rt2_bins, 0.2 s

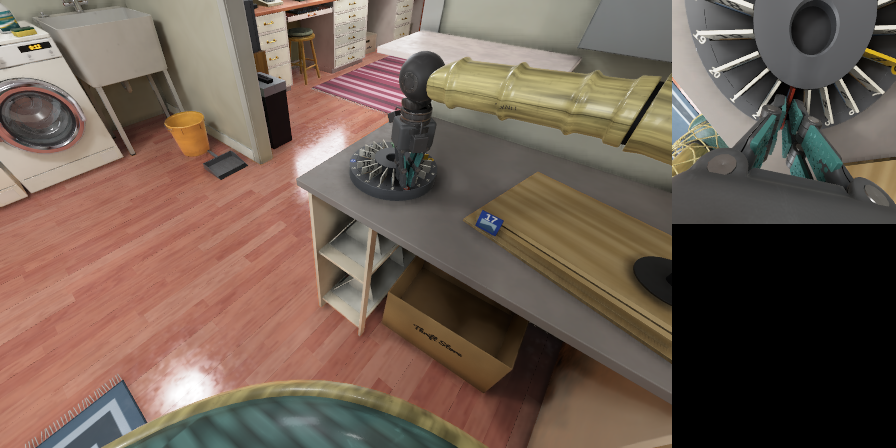R 723 241 819, 1 -2 -100, 69 -72 2, 8. Camera 138 46 1248, 58 40 -71, 56 -83 -1

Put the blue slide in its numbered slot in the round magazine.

0 128 128 128 128 128 128 215
